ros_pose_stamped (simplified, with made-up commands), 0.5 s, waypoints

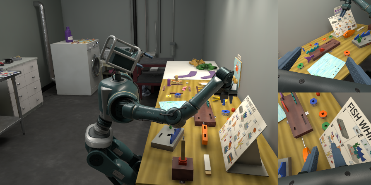R 586 -321 246, 35 48 -81, 86 -51 6, 32. L 253 327 341, 69 -67 -27, -71 -55 -44, 110. Base. Camera 11 -1471 709, 9 94 -32, 99 -11 -3
right_pose: {position: {x: 0.5865, y: -0.3211, z: 0.2458}, orientation: {x: -0.822, y: -0.477, z: -0.284, w: 0.127}}
right_gripper: {position: 0.0316}
left_pose: {position: {x: 0.2529, y: 0.3268, z: 0.3407}, orientation: {x: 0.648, y: -0.466, z: 0.595, w: 0.092}}
left_gripper: {position: 0.1100}
base: {forward: 0.0000, left: 0.0000, turn_left: 0.000}

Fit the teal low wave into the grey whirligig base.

right_pose: {position: {x: 0.6277, y: -0.3269, z: 0.2681}, orientation: {x: -0.826, y: -0.481, z: -0.254, w: 0.148}}
left_pose: {position: {x: 0.2528, y: 0.3268, z: 0.3407}, orientation: {x: 0.648, y: -0.466, z: 0.595, w: 0.092}}
base: {forward: -0.0004, left: 0.0000, turn_left: 0.000}
